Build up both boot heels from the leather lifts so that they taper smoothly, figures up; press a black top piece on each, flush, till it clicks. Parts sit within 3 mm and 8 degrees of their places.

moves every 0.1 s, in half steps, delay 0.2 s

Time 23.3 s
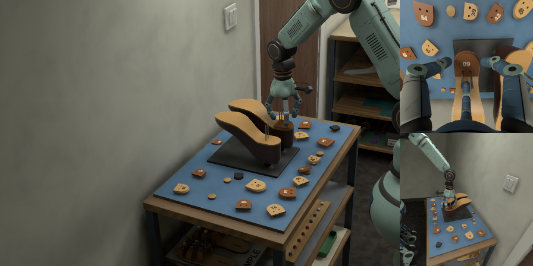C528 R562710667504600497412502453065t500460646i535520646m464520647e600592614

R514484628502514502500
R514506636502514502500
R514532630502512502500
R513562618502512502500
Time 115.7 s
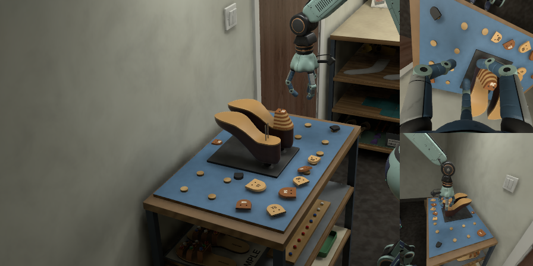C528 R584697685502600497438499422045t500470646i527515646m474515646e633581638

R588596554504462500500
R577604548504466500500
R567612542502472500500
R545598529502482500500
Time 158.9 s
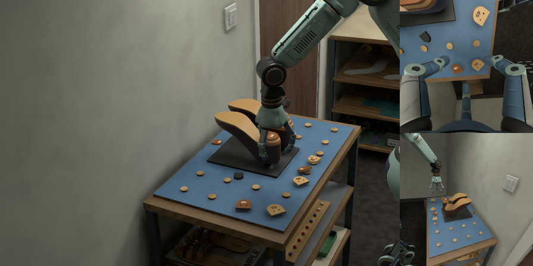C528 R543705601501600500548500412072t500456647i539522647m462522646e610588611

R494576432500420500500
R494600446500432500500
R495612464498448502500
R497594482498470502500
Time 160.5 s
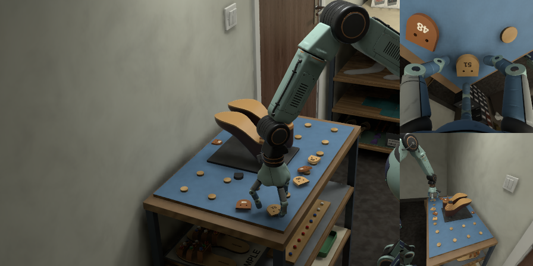C528 R541741580501600500598499482072t500456647i539522647m462522646e590609597

Rt500512500i489494500m510494500
Rt500502499i498499499m502499499
Rt500506499i493496498m507496498
Rt500502500i497498500m502499500
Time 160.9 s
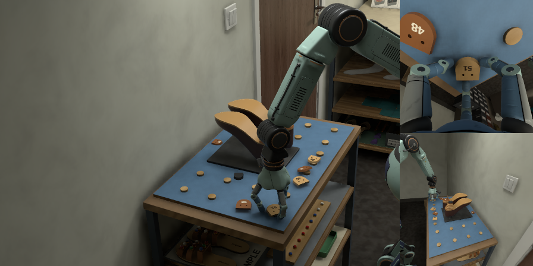C528 R541743580501600500598499482053t500466647i530517647m470517647e589610597

Rt500507499i492495499m507496499
Rt500510497i488493496m512494496
Rt500511496i486492494m514492495
hold
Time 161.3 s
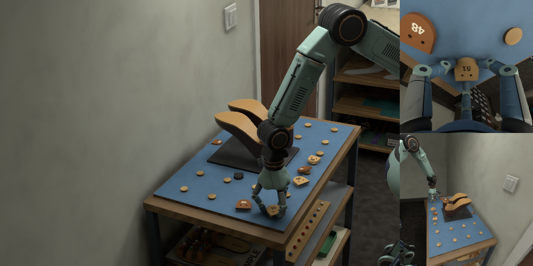C528 R541743580501600500598499482047t500469646i527516647m472516646e589610597

Ri487493495
hold
R500500500
R500488500
R500470500500502500500
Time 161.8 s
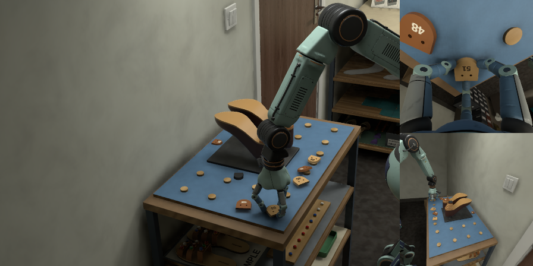C528 R541743580501600500598499482045t500470646i526515646m473515646e589610597

R502434504500508500500
R502400510500518500500
R503382526500540500500
R503380544500560498500
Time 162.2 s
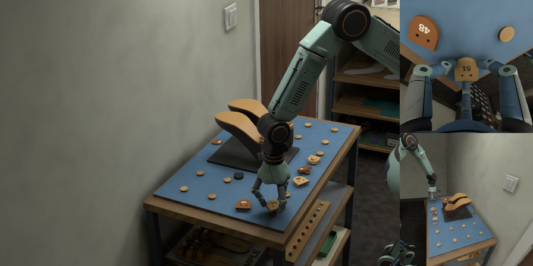C528 R541736581500600500598500480045t500470646i526515646m473515646e592605598

R506386560500572498500
R506392572500580498500
R506422578500582496500
R506452582500586496500
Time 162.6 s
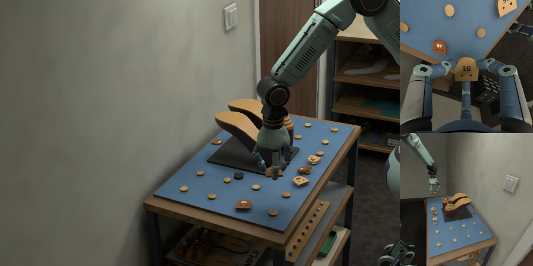C528 R542711589500600499582500443045t500470646i526515646m473515646e606591606

R504480584500586496500
R506494584502584496500
R506500584502584498500
R506500584502586498500
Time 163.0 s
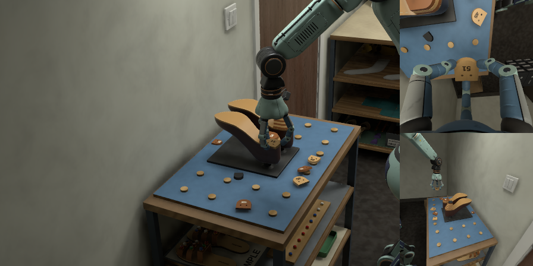C528 R543699607501600499532498405045t500470646i526515646m473515646e613586614

R506500584502586498500
R506500584502586498500
R506500578502584498500
R506500570502582496500
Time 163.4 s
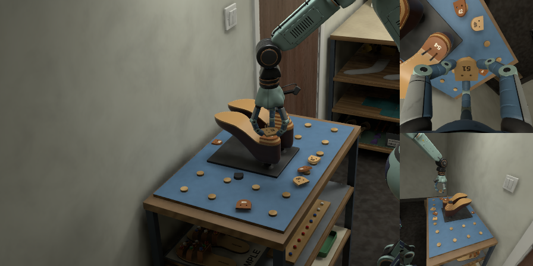C528 R544699625502600498469499405045t500470646i526515646m473515646e614586620

R504500556502570496500
R501502538502554498500
R501506518502532500500
R500510506502514500500
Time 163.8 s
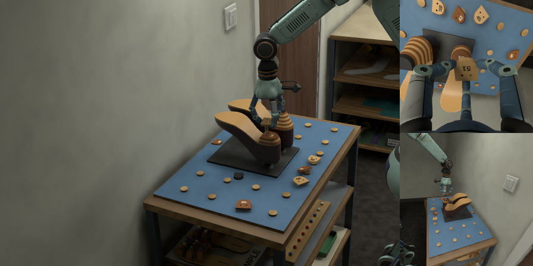C528 R545699640503600498421501438045t500470646i526515646m473515646e614587626

R500510500
R500506500
hold
hold
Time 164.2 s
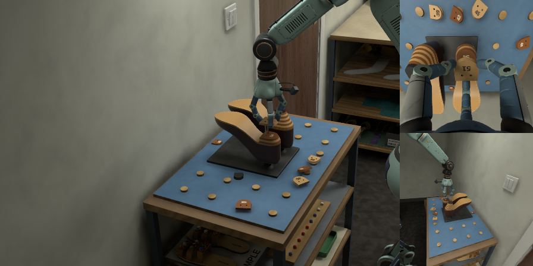C528 R545700642503600498413502451045t500470646i526515646m473515646e613588627

hold
R500502500
R502504500498500504500
R502506500
R502506500
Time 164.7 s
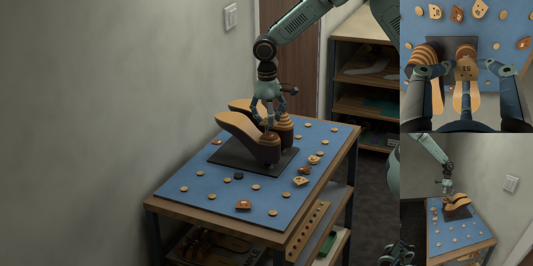C528 R545701642503600498413502451045t500470646i526515646m473515646e613588627

R500508500
R500506500
R500504500
R500504498
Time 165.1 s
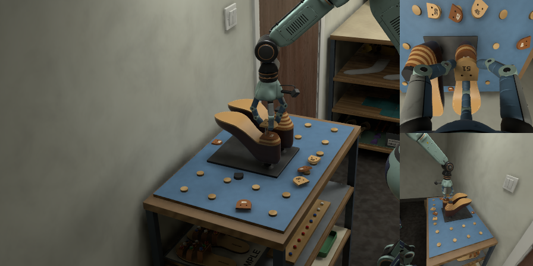C528 R546702642502600498413500451045t500470646i526515646m473515646e613588627

hold
R500502500t500509497i488492495m513494495
R500506500
R500510500
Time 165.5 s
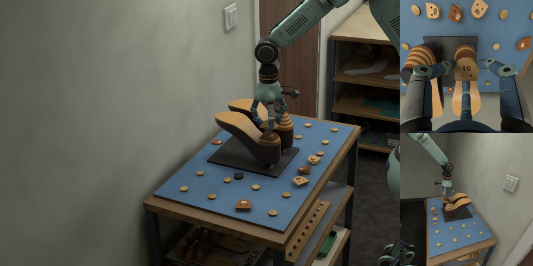C528 R546703642502600498413500451045t500470646i526515646m473515646e612588627

R500510500
R500510500
R500512500
R500512500
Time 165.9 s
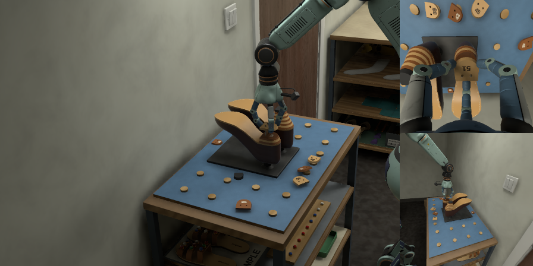C528 R546705642502600498413500451045t500470646i526515646m474515646e612589627

R502512500
R502510500
R500510500
R500512500
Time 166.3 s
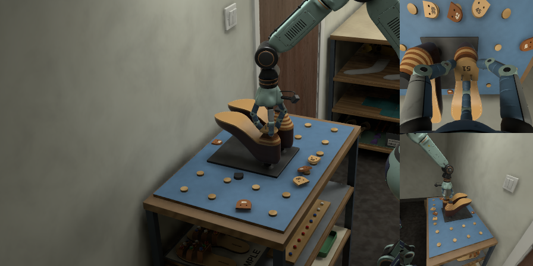C528 R546708642502600498413500451045t500470646i526515646m473515646e610590628

R500512500
R500510500
R500510498
R500512498
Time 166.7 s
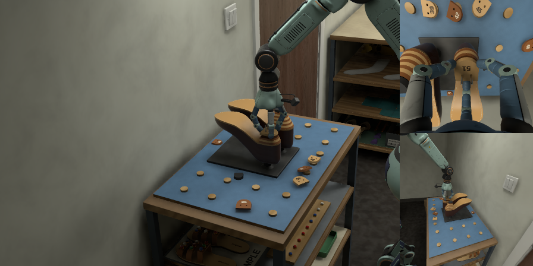C528 R546710642502600498413500451045t500470646i526515646m474515646e609590628

R500510500
hold
Ri487493495m512493496
hold
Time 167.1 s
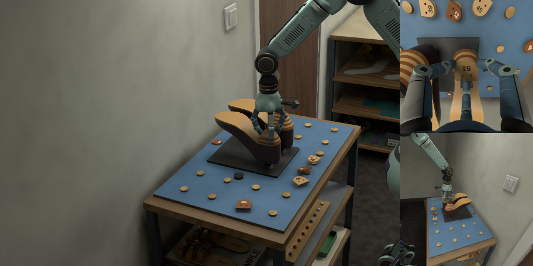C528 R546712642502600498413500451045t500470646i526515646m473515646e608591628

hold
Rt500505499i493496498m506496498
Rt500501500i500499500m501500500
Rt500498500i502501500m498501500
Rt500497500i503502500m497502500
hold
